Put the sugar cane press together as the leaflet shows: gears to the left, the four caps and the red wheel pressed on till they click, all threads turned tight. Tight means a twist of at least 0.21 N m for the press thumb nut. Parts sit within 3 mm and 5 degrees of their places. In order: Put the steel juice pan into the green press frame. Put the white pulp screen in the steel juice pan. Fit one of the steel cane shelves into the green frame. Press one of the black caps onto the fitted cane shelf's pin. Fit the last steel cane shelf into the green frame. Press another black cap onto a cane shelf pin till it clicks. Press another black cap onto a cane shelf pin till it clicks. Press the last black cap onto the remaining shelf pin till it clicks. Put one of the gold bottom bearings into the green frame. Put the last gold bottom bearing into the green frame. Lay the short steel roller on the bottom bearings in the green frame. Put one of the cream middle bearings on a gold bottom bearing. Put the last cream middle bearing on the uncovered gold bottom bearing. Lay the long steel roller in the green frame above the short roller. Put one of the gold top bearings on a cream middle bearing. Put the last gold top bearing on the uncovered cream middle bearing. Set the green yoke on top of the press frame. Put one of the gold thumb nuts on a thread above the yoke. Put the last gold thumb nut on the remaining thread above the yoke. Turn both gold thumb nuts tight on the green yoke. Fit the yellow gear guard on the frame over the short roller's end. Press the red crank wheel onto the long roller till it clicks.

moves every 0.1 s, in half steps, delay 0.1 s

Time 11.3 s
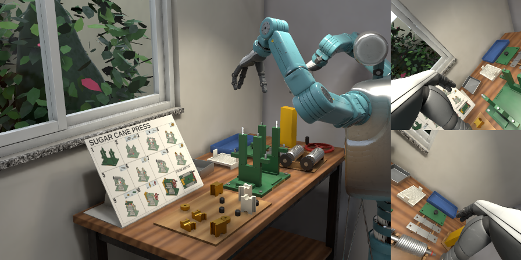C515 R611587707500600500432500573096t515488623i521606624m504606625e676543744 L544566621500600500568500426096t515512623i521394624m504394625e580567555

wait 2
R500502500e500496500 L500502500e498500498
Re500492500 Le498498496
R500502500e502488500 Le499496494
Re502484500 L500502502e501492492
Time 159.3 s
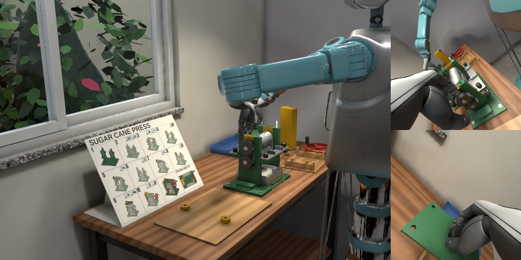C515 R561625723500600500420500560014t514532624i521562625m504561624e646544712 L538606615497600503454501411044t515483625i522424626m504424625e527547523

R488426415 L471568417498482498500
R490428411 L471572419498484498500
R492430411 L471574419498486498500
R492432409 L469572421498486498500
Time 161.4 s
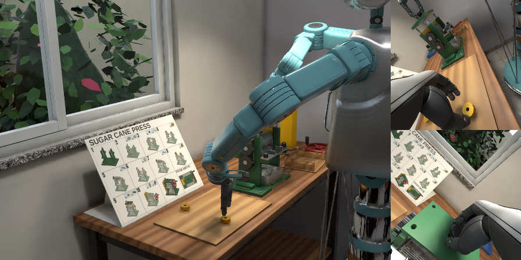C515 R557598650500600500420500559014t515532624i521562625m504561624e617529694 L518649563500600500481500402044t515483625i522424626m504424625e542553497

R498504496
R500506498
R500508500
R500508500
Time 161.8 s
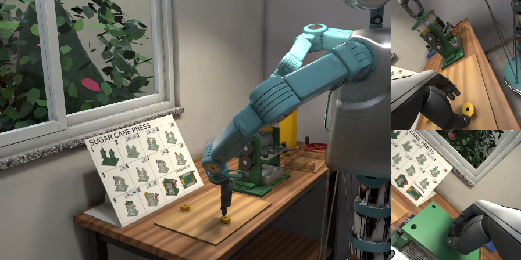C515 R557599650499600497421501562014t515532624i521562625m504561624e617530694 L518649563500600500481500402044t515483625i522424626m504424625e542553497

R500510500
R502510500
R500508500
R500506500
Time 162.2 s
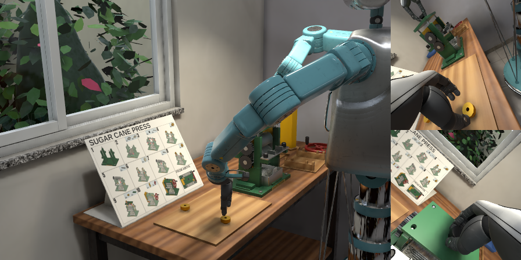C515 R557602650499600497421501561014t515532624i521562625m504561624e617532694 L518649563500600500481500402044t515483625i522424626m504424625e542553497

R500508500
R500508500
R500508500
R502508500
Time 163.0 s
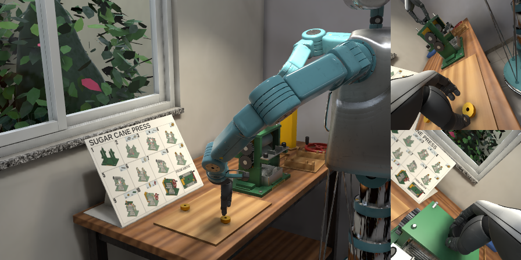C515 R557606650499600498421501561014t515532624i521562625m504561624e616535694 L518649563500600500481500402044t515483625i522424626m504424625e542553497

R500498500
Rt505521493
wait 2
R500502500t502513496i500490497m500498499 L502522500
Rt500502500i500498500m500499500 L502542498t500495500i499504500m500503500
R500504498500500500500t500499500i500501500m500501500 L502544498t500490500i499510500m500508500
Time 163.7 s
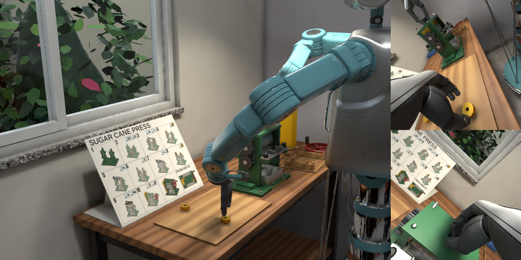C515 R557606650499600498421501561014t515532624i521562625m504561624e616535694 L518650563500600500481500402044t515483625i522424626m504424625e541554498

Rt500499500i499502500m500502500 L498534498t500494500i500503499m500506500
Rt500498500i500502500m500502500 L500520500t501487497i500509498m500504499
R500504500t500497500i500503500m500502500 Lt500499500i500504500m500502500
Rt500492500i500508500m500508500 Lt500502500i500501500m500504500
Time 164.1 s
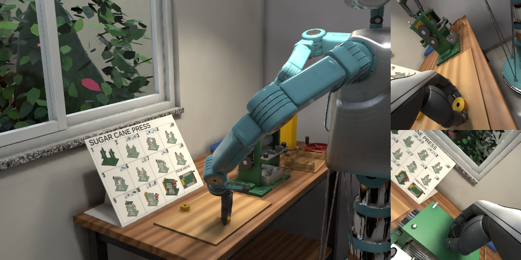C515 R557606650499600497421500561018t515530624i521564626m504563625e616535694 L518658562500600500481500402028t515474624i521431625m504430625e541559501

Rt501486500i500514500m500514500 Li500498500
Rt501485499i500514499m500511500 Lt501495499i500504499m500501500
R502498500t501488499i500512499m500507500 Lt502476493i499517496m501506498
R502474500t500497500 Lt504465487i499524492m501510496
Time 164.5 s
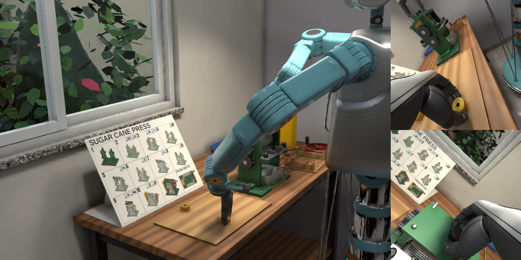C515 R557606650499600497421500561041t515518624i521575625m504574625e616535694 L518658562500600500481500402027t515475624i521432625m504433625e541559501

R500446502500498500500t499503501i500499501 Lt504468487
R504430504500484500500i500495501m500499501 Lt505467487i499524491m500511496
R509426511500470500500e540448528 Lt504469487
R516436524502462500500t500502500i500496500m500498500 Lt504471489i499522492m500510496
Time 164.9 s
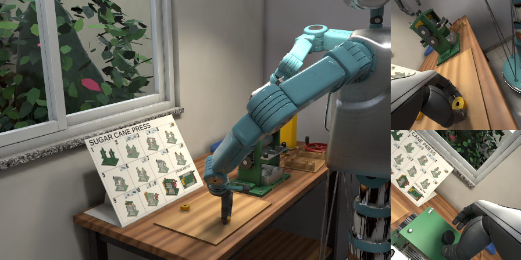C515 R557597650499600498418500558046t515517625i521579625m504577625e619530696 L518658562500600500481500402022t514471624i521434625m504434625e541559501

R523454534502460500500 Lt504474490i499519493m501507497
R530474543500462500500i500499500 Lt503478493i499517495m501506498
R533488551500462498500 Lt503480494i499515495m501505498
R539500558500462498500 Lt503482495i500514496
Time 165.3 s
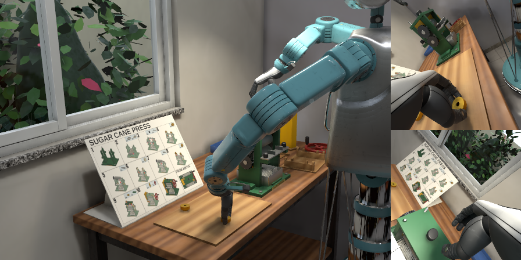C515 R562586657499600498405500532042t515518625i521575625m504575625e633523705 L518658563500600500481500402022t514472624i521434625m504435625e541558501

R540510562500462500500 Lt503483495m500504498
R542520566502462500500 Lt503484495i499513496
R542524568502460500500e588512522 Lt503483495m500504499
R542528570500460498500 Lt503479493i499516495m500505498
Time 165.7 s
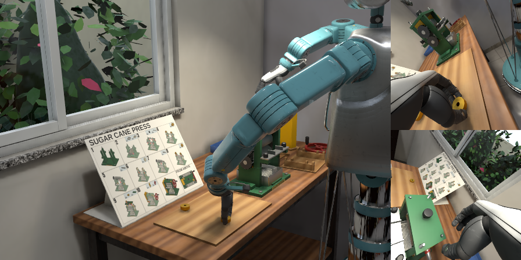C515 R571588670500600499400500504042t515518625i521575625m504575625e653526714 L518658563500600500481500402023t515472624i522434625m504435624e541558501

R538528570500462498500 Lt503474491i499519494m500507498
R534528567502464500500 Lt504472489i499521492m500508497
R530528563502466500500 Lt504471489i498522492m501508497
R523520550502472500500 Lt504472490i498521493
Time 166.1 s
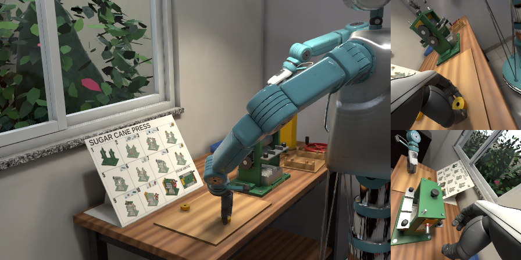C515 R579594685500600499403500476042t515518625i521575625m504575625e668530716 L518658562500600500481500402022t515472624i522434625m504435624e541559500

R515512534502480500500 Lt504473491
R507508517 Lt504475491i500519494m500507498
R502502504 Lt503478493i500517495m500506499
R500500500 Lt503481494i500515495m500504499
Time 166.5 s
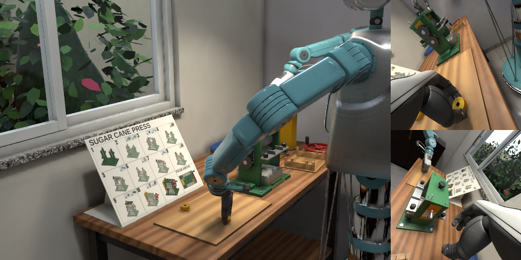C515 R583597693500600500408500462042t515518625i521575625m504575625e673533717 L518658563500600500481500402022t515472624i521434626m504435624e541559500

Lt502483495i499514496
L500496500t502488497i499511497m501502499
L500472500t502489497
L504444504t502488497
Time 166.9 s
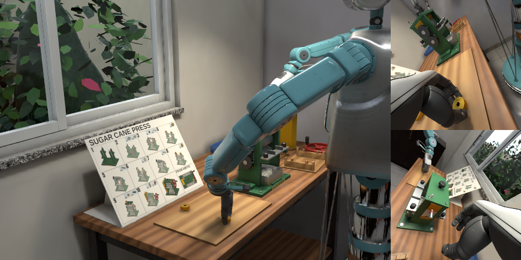C515 R583597693500600500408500462042t515518625i521575625m504575625e673533717 L518657563500600500481500402023t515472624i522434626m504435625e541559500

L514422519t502484496i499512497m500503499
L525412534t503481494i498515495m500505498
L536416549t503479494i498516495
L542424562t503480494
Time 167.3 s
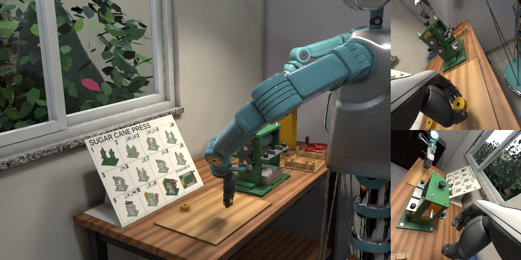C515 R583597693500600500408500462042t515518625i521575625m504575625e673533717 L521642566499600500481500402023t515472624i522434626m504435625e543551495

L546430570e491484507
L548434573
L549440577
L551444579
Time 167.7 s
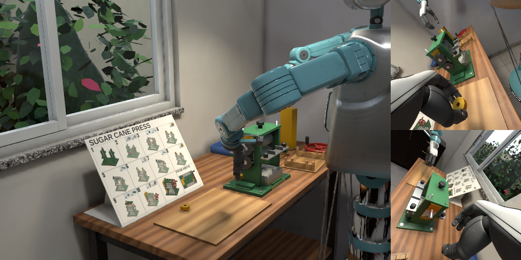C515 R583597693500600500408500462042t515518625i521575625m504575625e673533717 L530627581499600500481500402023t515472624i521434626m504435625e541547496

L549444581
L547444581
L549448581
L549448583
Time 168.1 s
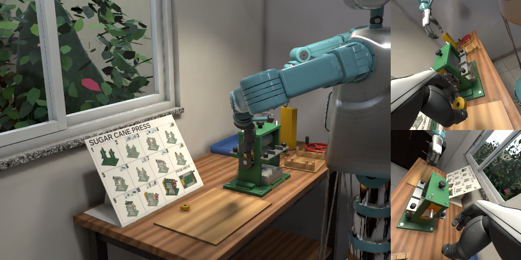C515 R583597693500600500408500462042t515518625i521575625m504575625e673533717 L542613600499600500481500402023t515472624i521434626m504435625e533550509

L546448585
L544448586e463496593
L544450586
L542452586
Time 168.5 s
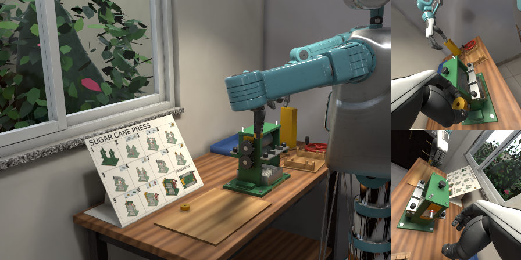C515 R583597693500600500408500462042t515518625i521575625m504575625e673533717 L551603616500600500481500402023t515472624i521434626m504435625e527550523

L544454588
L542458590
L544466592
L546474595
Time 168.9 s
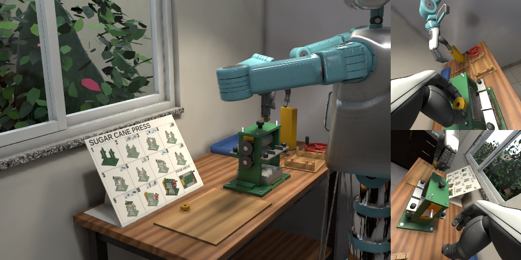C515 R583597693500600500408500462042t515518625i521575625m504575625e673533717 L561594635500600500482500402023t515472624i521434626m504435625e523549547

L548490593e520490608
L548510587
L540528568
L528538545
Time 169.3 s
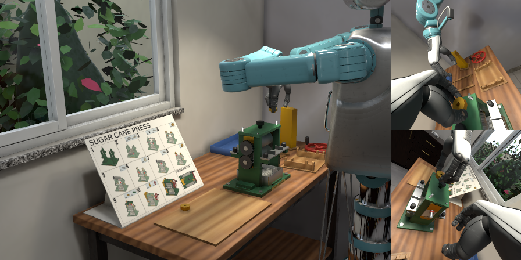C515 R583597693500600500408500462042t515518625i521575625m504575625e673533717 L571591655500600500482499402023t515472624i521434626m504435625e527548570

L514538521
L503530506
L500518500
hold
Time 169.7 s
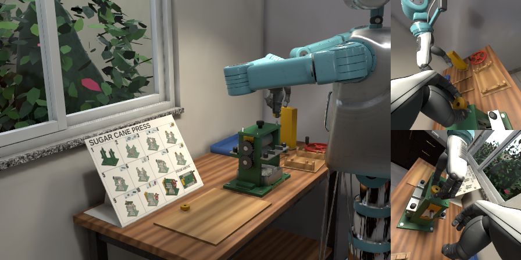C515 R583597693500600500408500462042t515518625i521575625m504575625e673533717 L575599661500600500481500402023t515472624i521434626m504435625e531552576

hold
hold
L498500498t502480494m500504499
L498502498500500498500
L498504498
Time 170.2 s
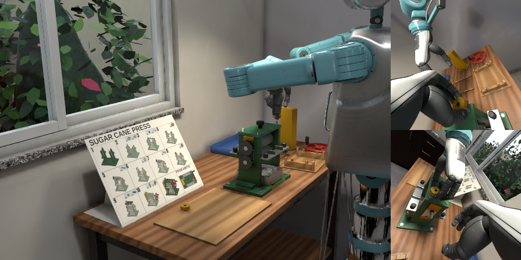C515 R583597693500600500408500462042t515518625i521575625m504575625e673533717 L575600661500600500482500402023t515472624i521434626m504435625e531553576

L500508498
L500510500
L500510500t502481494m501503499
L500510500
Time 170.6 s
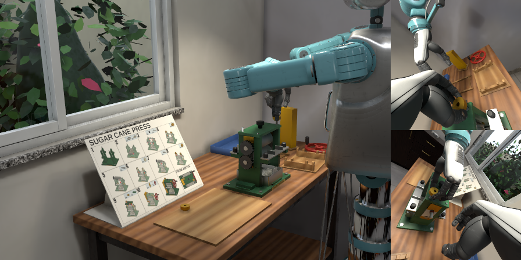C515 R583597693500600500408500462042t515518625i521575625m504575625e673533717 L575601661501600500482500402023t515472624i521434626m504435625e531554575

L500512500
L500510500
L500510500
L500508500
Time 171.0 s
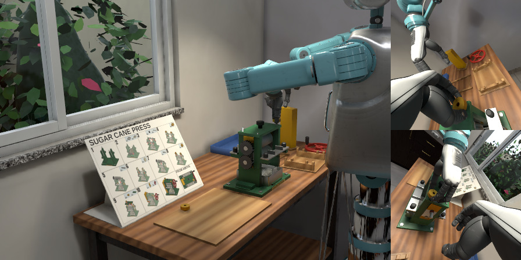C515 R583597693500600500408500462042t515518625i521575625m504575625e673533717 L575604661501600500482500402023t515472624i521434626m504435625e531555575

hold
L500500500
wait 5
Lt502488497i500510497m500502499
L498500500498500500500t500498500i500502500m500501500
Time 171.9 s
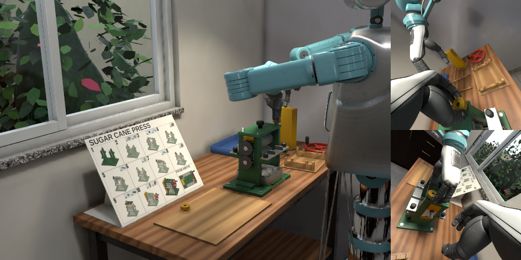C515 R583597693500600500408500462042t515518625i521575625m504575625e673533717 L575604661501600500482501402023t515472624i521434626m504435625e531556575

Lt500501500i500499500m500499500
Lt500501500i499499500m500498500
Lt500502500i499498500m500497500
L500500500t500502500i500498500m500497500
Lt500507500i500493499m500493500
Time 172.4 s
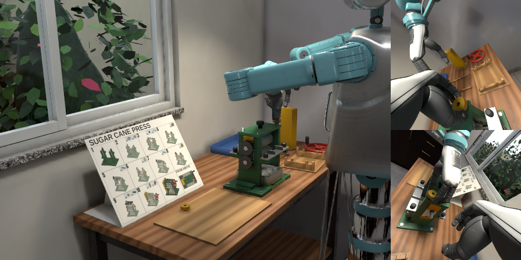C515 R583597693500600500408500462042t515518625i521575625m504575625e673533717 L575604661501600500482500402029t515475624i521431626m504432625e531556575

Lm500493500
hold
hold
hold
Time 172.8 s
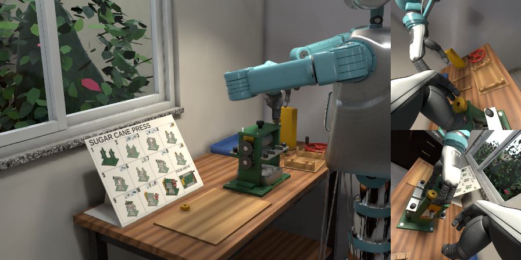C515 R583597693500600500408500462042t515518625i521575625m504575625e673533717 L575604661501600500482500402041t515481624i521424625m504425625e531555575

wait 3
L500492500t501502500m500499500
L500474498500498500500
L491456491500492500500t500501500
L474444474500484500500
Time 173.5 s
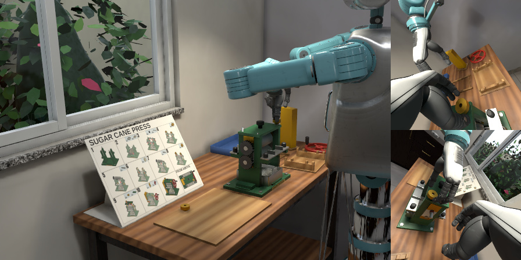C515 R583597693500600500408500462042t515518625i521575625m504575625e673533717 L574599660501600500484500401043t515483624i521424625m504424625e530553575

R498500496500496500500 L456448454500478500500
R497500488500486500500 L438462436500476500500
R496498482500476500500 L425482425500474500500
R494498475500468500500 L419502422500476500500e481492400
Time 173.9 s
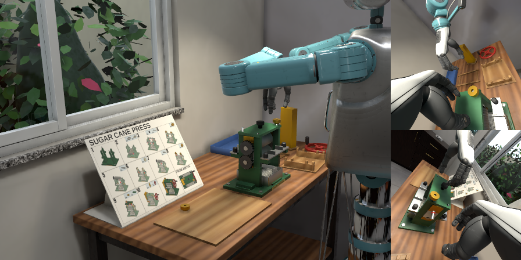C515 R583597691500600500410500456042t515518625i521575625m504575625e672533717 L564591650501600500499500400043t515483624i521424625m504424625e526549565

R493498469500464500500 L419522424498478500500
R493498467500462500500 L420534426498480500500
R491498467500462500500 L422544431498480500500
R491498463500462500500 L424550433500480502500
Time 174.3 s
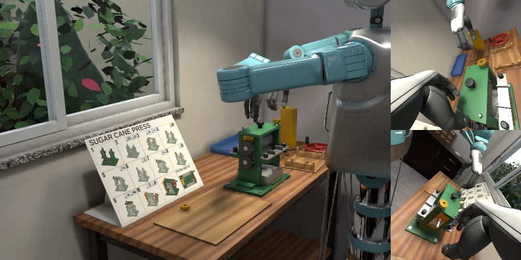C515 R581597685500600500426500433042t515518625i521575625m504575625e667534717 L546596633501600500516500401043t515483624i521424625m504424625e524550543

R490496461500462500500 L426556435500482502500
R490498461500462498500 L425560439500482500500
R490498461500462498500e455500492 L425564441500482500500
R490500461500462500500e453500490 L427566441500484500500
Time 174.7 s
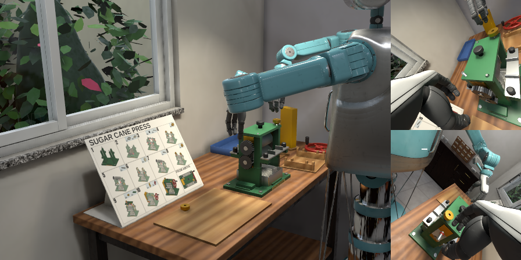C515 R579596676500600501448501415042t515518625i521575625m504575625e658536716 L530608620501600501529500404043t515483624i521424625m504424625e527553526

R490500461500462500500e451504487 L429568443500484500500
R490502461498462500500e449508485 L429570445500484500500
R490504461500464500500 L429570445500484502500
R491504463500466500500 L429570445498484502500
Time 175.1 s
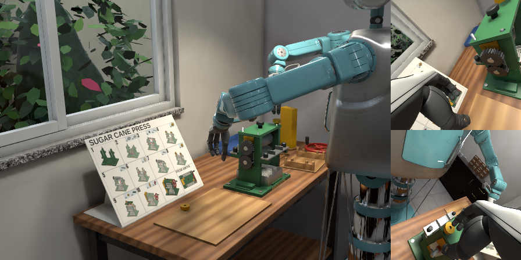C515 R577596668500600500474500403042t515518625i521575625m504575625e648537713 L514623608501600501540500409043t515483624i521424625m504424625e531555516

R493504467500468500500 L427568447500486500500e505506492
R494504477500476500500 L427568447500486500500
R495504486500486500500 L426566449500486502500
L430564451500486502500
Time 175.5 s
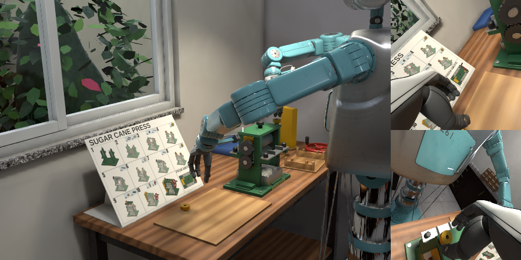C515 R575597662500600500494500400042t515518625i521575625m504575625e639539710 L498638596501600500550500413043t515483624i521424625m504424625e532557514

L438552458500488502500
L457538470500492500500
L474522482
L487510493
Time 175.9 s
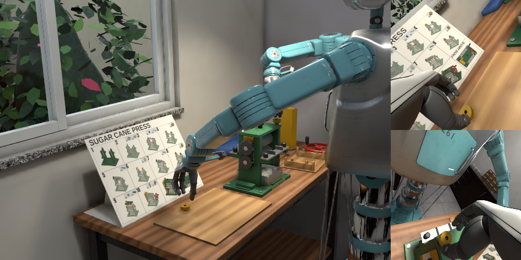C515 R575597661500600500496500400042t515518625i521575625m504575625e638539710 L486649588501600500556500417043t515483624i521424625m504424625e532561517

hold
L500500500
hold
R500506500 L500506498
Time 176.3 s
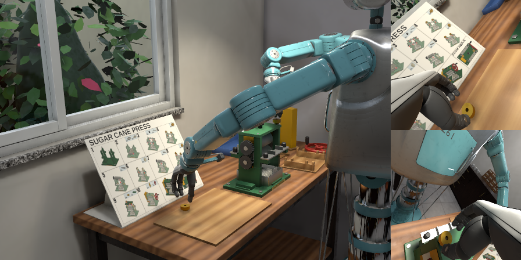C515 R575597661500600500495500400042t515518625i521575625m504575625e638539710 L486649588500600500556500417043t515483624i521424625m504424625e532561517

R500522500 L500526498
R498536500t500505500i500495500m500496500 L502540498500498502500t500495500i500504500m500504500
R498534500t500510500i500490500m500490500 L502542498t500490500i500509500m500510500
R500524500t501509498i500495499m500497499 L500530500t500496500i500501500m500501500
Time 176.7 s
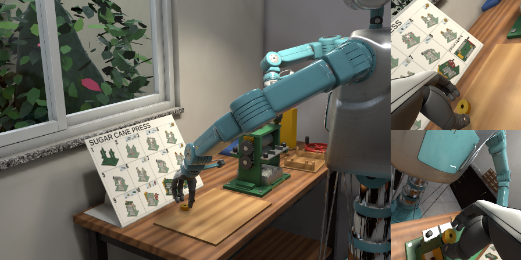C515 R575603661500600500495500400037t515521625i521573625m504573625e638541709 L486655587500600500557500418039t515480624i521426625m504426625e532564519

R500512500t500501500i500499500m500499500 Lt501483496i500510498m500505498
Rt500499500i500499500m500497500 L500504500t500498500i501502500m500504500
Rt501510498i500492499m500496500 Lt500503501i500503501m500504501
Rt502522494i500485496m500493498 Lt500505501i500497501m500503501
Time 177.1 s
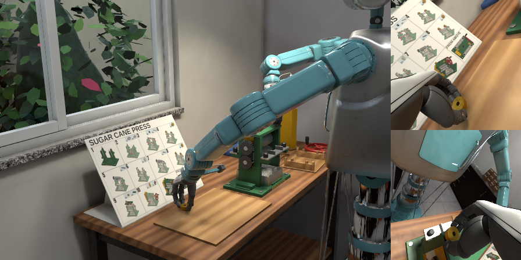C515 R575605661500600500496500400028t515525624i521569625m504568625e637543709 L486658587499600500557501418026t515473624i521431625m504432625e532566520

Rt502522494m500495498 Lt501486496i499508498m500503498
Rt502524492i499484495m500493498 L500500500t504465487i499521493m501510496
Rt502528489i498481493m500492497 Lt505457480i499529489m501514494
R500500498t503530488i498480493m501491497 Lt505462482i499528489
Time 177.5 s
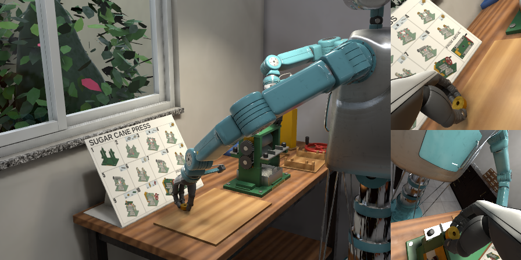C515 R575605661500600500495500400023t516528624i522566625m504566625e637543709 L486658587499600500557500418022t515470623i521432625m504434625e532566520

Rt503532486i499478492m501490496 L500488500t505462482
Rt503533485i500477491 L502462502t504464483i502527490
L507436507t502467486i504524492m501511496
Rt502530487i498479492m500491496 L520416520t501470488i503522493m500509497e499460472
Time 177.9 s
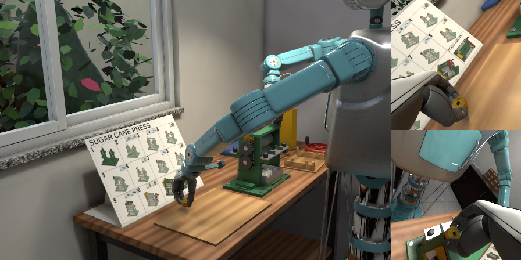C515 R575605661500600500495500400022t516529624i523566625m504566625e638543709 L486653588499600500557500418021t517470624i520432625m504436624e532565519

Rt502527490i497483494m500492497 L535410533t501474490i499519494m500507498
Rt502524491i497484495m500493497 L544412542t502479493i498515495m500505498
Rt502523492i499485495 L550418549t503484495i498512496m501504498
L553422555t503487496i498510497
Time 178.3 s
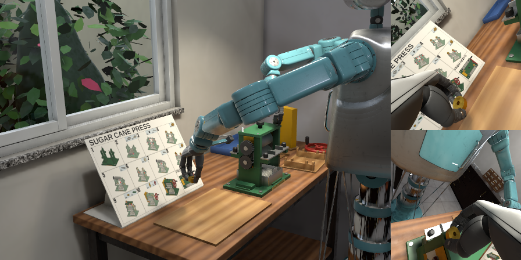C515 R575605661500600500495500400022t515529624i521566625m504566624e638543709 L496632596499600500557501418022t513470624i522433625m504435625e532556513

Rt502522492i499485495m501494498 L557424557m500504499
L559426560500502498500t503483494i499513496m500505498
L559430562t503477492i499517495m500507498e483486535
Rt502525491i499484494m500493497 L559432562t504472489i499520493m501508497
